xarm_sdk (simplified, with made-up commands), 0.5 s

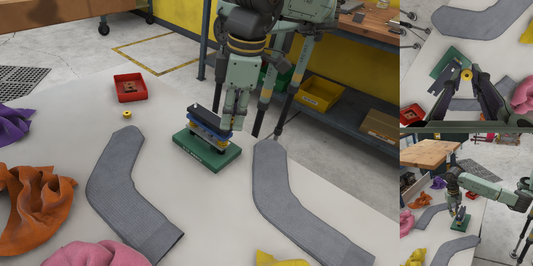R 621 386 160, 1 1 -100, 69 73 1, 22. Base. Camera 959 652 480, -52 -55 -66, -77 64 7
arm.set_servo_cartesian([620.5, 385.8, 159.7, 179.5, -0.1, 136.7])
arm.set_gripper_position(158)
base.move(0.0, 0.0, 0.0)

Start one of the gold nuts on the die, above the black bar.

arm.set_servo_cartesian([600.6, 356.6, 146.4, 180.0, -0.3, 164.4])
arm.set_gripper_position(127)
base.move(0.1, 0.0, 0.0)
